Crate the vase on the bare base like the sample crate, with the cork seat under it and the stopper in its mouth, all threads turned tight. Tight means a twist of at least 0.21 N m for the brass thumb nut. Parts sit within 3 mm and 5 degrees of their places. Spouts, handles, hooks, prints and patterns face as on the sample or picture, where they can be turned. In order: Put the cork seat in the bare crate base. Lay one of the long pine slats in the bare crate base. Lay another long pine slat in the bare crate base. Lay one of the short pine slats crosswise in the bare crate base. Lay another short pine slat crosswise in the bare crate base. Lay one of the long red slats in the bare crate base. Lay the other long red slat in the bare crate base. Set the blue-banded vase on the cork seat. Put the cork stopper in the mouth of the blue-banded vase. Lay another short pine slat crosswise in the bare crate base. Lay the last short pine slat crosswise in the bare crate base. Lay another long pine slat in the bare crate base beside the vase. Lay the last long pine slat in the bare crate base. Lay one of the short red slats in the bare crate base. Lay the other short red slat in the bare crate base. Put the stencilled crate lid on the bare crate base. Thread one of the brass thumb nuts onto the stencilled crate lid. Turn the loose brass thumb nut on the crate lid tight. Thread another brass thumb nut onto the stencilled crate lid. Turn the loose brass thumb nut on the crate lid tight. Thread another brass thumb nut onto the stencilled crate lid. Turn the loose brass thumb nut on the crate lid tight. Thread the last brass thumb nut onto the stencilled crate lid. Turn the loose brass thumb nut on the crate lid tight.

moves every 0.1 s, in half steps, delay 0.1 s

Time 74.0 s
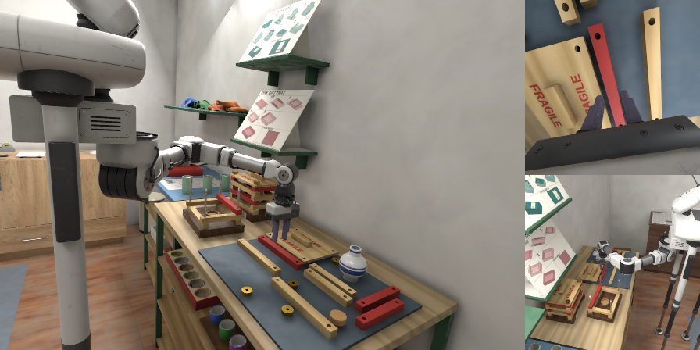C512 R527607482500600500417500444031e440540510

R500536500
R499524498
R497514497
R495508498
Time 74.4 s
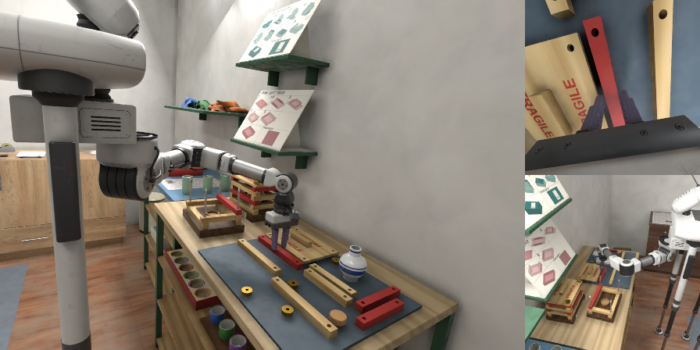C512 R527614482500600500417500444031e441544510

R495508498
R497508499
R500508500
hold
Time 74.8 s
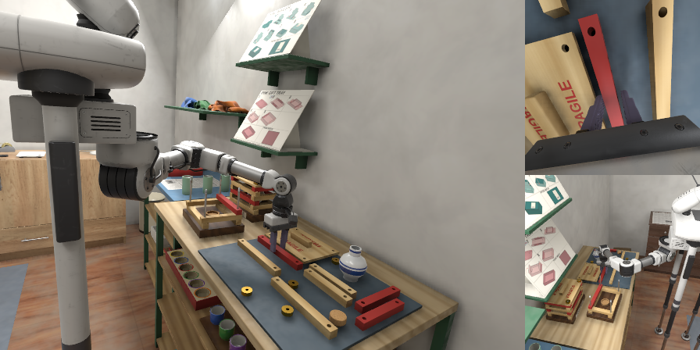C512 R526616482500600501417500444031e440545510

hold
hold
R499504498
R500510500
R500512500
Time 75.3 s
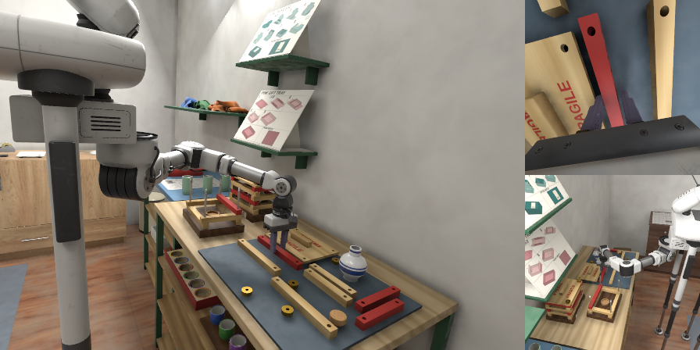C512 R526617482500600500417500444031e441545510

R500510500500500500483
R500506500
R500504500
hold
